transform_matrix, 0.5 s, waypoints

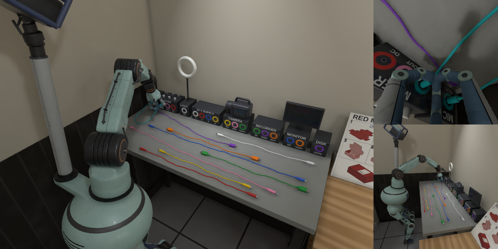R 622 298 34, 29 0 -96, -18 98 -6, 0, tips 0 -10 132, 3 1 131, -5 5 131. Base. Camera -436 -607 786, 70 46 -54, 52 -85 -4
matrix: -0.938 -0.183 0.294 0.622 -0.192 0.981 -0.003 0.298 -0.288 -0.059 -0.956 0.034; gripper: 0.000; thumb: 0.000 -0.010 0.132; index: 0.003 0.001 0.131; middle: -0.005 0.005 0.131
base: 0.000 0.000 0.000

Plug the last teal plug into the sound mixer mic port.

matrix: -0.938 -0.184 0.294 0.619 -0.192 0.981 -0.001 0.299 -0.288 -0.058 -0.956 0.034; gripper: 0.019; thumb: 0.000 0.009 0.116; index: -0.022 -0.013 0.103; middle: 0.016 -0.010 0.107
